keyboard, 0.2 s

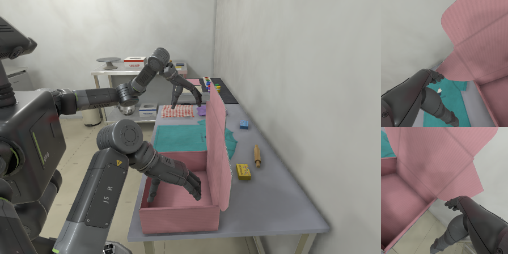R -48 403 393, -1 100 0, 97 1 25, 96, tips 15 -12 123, 21 106 124, 4 106 125, -13 107 122, -28 104 102. L -20 322 829, -1 100 0, -97 0 -25, 96, tips 15 12 123, 21 -106 124, 4 -106 125, -13 -107 122, -28 -104 102. Base. Camera 635, 0 46 89, 100 0 0

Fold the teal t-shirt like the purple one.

R> w2 L> w2 B -1 28 -0.7
